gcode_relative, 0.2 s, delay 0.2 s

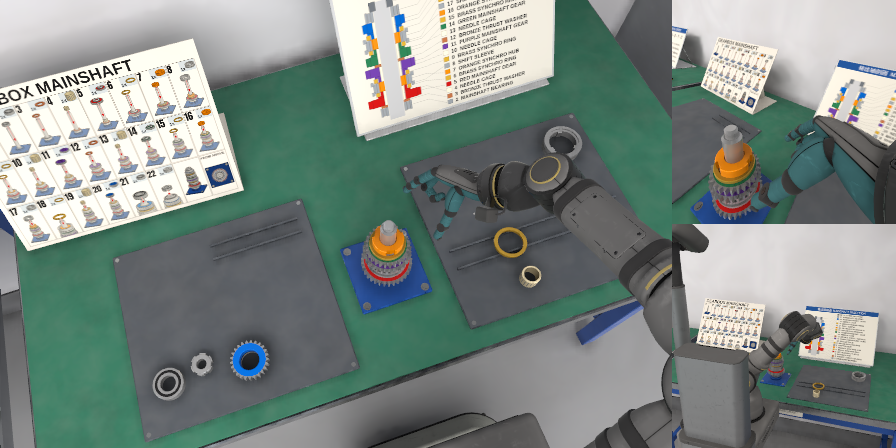R 496 -48 168, -10 57 -81, 98 17 0, 54, tips 13 -6 104, 13 85 105, 5 36 62. Base. Camera 151 165 983, 41 -9 -91, -31 -95 -5

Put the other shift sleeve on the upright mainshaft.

G91 G1 X8.0 Y-43.7 Z-11.1 A0.2 B0.0 C-7.8 S56.5
